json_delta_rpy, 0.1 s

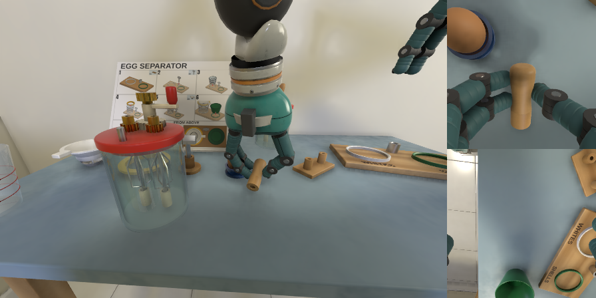R 362 -318 225, 0 0 -100, 100 1 0, 126, tips 0 -74 146, 12 73 146, -12 73 147. L 441 -98 54, 28 -18 -94, -52 -85 1, 15, tips 0 16 145, 12 -17 146, -12 -15 147. Base. Head -6 22. Camera 195 -10 197, 92 -10 -38, -11 -99 0

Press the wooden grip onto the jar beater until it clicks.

{"left": {"position": {"x": -0.8, "y": -0.8, "z": 0.2}, "rotation": {"roll": -0.9, "pitch": -1.2, "yaw": -0.4}, "grip": 0.00}}
